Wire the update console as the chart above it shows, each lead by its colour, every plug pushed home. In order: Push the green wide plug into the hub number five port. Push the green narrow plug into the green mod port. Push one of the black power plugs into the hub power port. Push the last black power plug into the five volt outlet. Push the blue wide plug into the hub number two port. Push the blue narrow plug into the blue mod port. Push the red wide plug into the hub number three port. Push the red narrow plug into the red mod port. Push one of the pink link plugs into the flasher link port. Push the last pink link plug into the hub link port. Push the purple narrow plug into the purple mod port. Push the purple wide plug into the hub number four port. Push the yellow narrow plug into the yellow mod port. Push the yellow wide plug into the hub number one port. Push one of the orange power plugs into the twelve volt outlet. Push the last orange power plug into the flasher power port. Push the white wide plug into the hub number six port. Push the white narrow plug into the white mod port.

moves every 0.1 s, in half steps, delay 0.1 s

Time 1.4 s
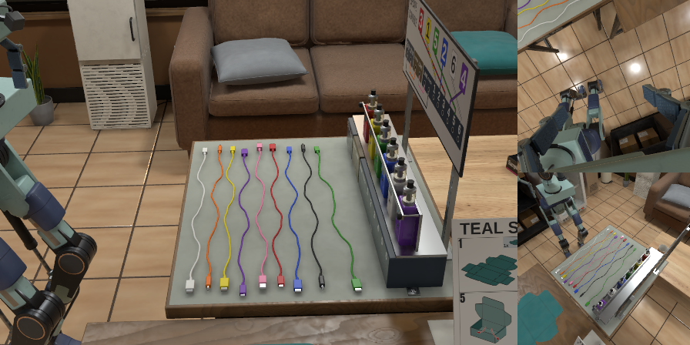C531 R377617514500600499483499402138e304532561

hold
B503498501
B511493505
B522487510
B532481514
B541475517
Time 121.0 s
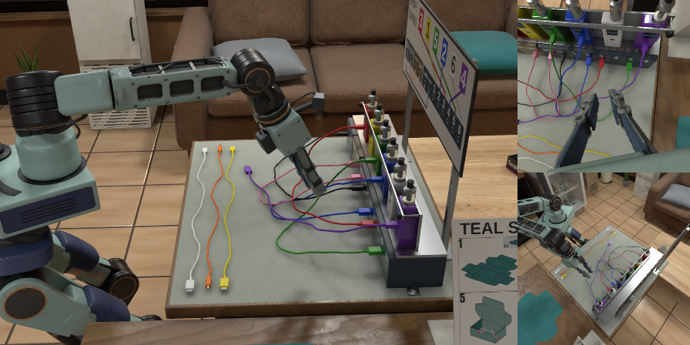C531 R518663517538590519548499412024e406602480

R457528599502448501500
R463528599502450501500
R463530599501450503500e529510508
R465530596501450503500e534508512
R461530599502450501500e537504515
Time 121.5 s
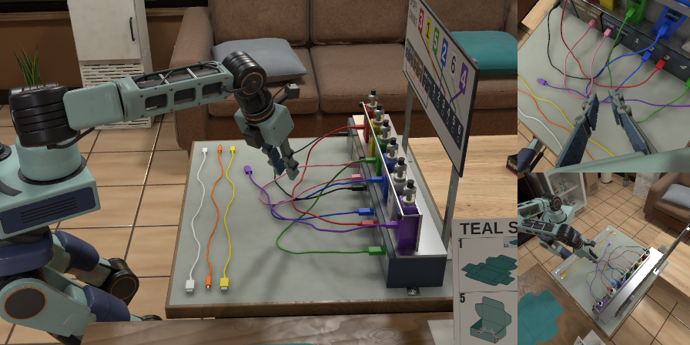C531 R507671543524591534583499444024e412606480

R462528597502450501500e542500520
R460530602500450500500
R461532605500452500500e553498533
R460536607500452500500e557500539
R462538601500456500500
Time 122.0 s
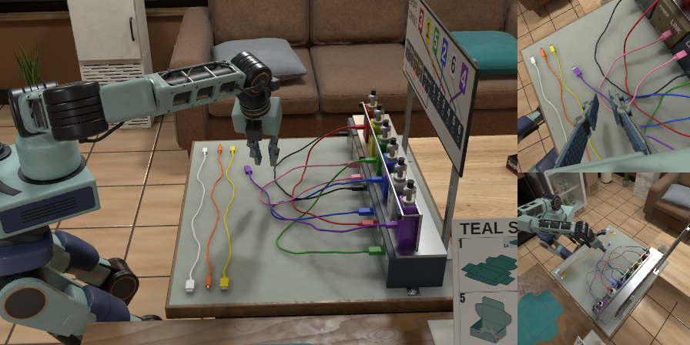C531 R496679571506591541599499487024e426606488

R464540591502464501500
R470540578502472501500e547502539
R477538560501478498500e537492537
R486528540501486498500e525500523
R489522526
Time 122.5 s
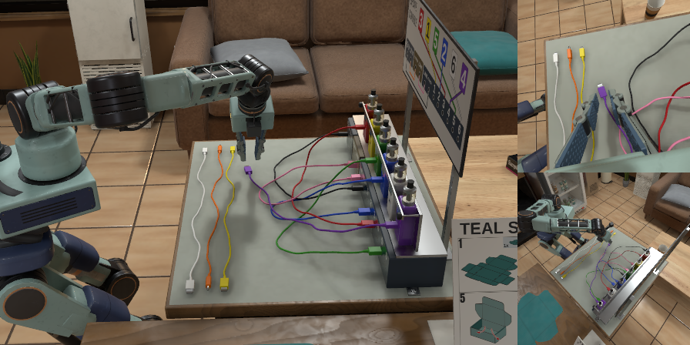C531 R488690592494591541599499516024e438608498

R495512513500498500500
hold
R500500500
hold
R500502500
R500516494500496500500
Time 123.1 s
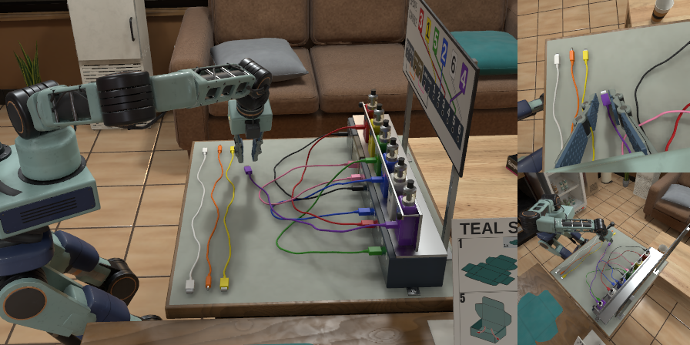C531 R487692594493591541598499518024e439608499

R502532490500492500500e506512500
R502534494e508502508
R501526498500498500500e505496509
R500520500e504498506
R501516498e504504502
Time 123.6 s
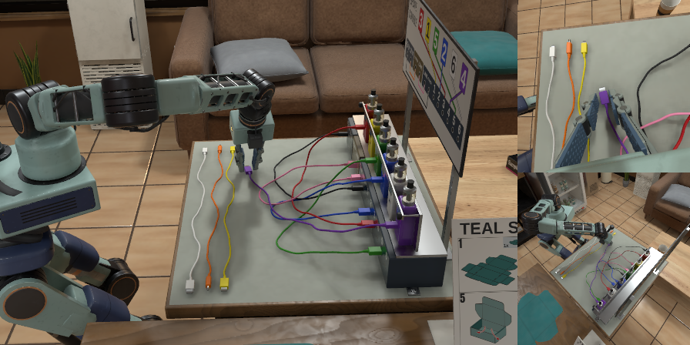C531 R487699593491591541598500521024e441610500

Re502502501
hold
hold
R500504500500500500490
R500504500500500500490
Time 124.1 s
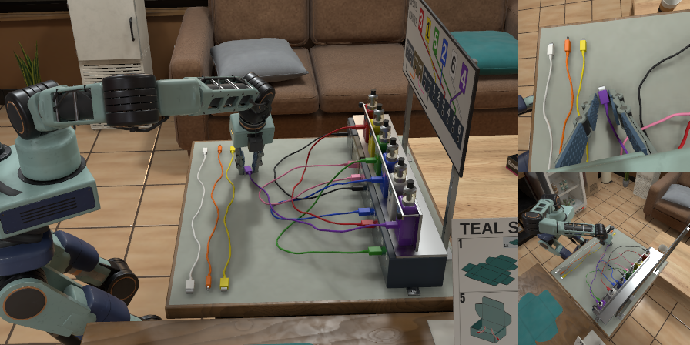C531 R487700593491591541598500521024e441610500

R500504500500500500490
R502504501500500500482
hold
hold
hold
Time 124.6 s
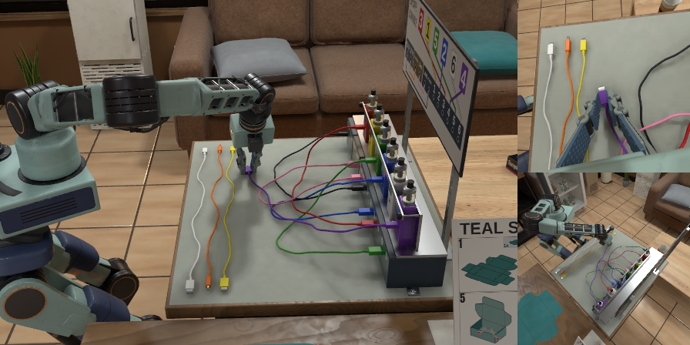C531 R487700593491591541598500522016e441610500

hold
R504486495
R511464485500502500500
R516442466500514500500
R523434445500526500500
R531442420500536500500
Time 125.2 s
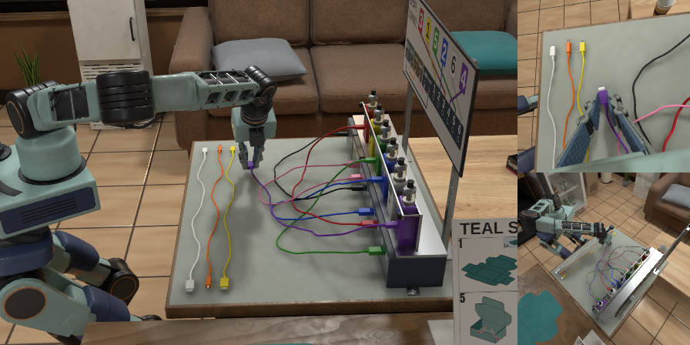C531 R490691588494591542599499514016e434604496

R538460403502544501500
R538476399502548501500
R536484402500548500500
R534490408497548501500
R535490411497548501500
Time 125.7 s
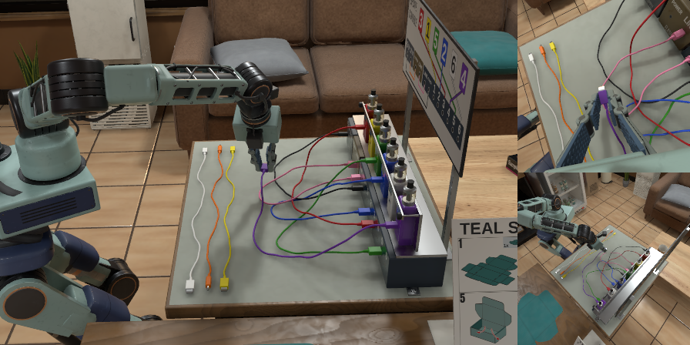C531 R500683562512590541596500473016e418596489

R533488416500548500500
R533488416500550500500
R533488416498550499500
R534490419498550499500
R536490420500550500500
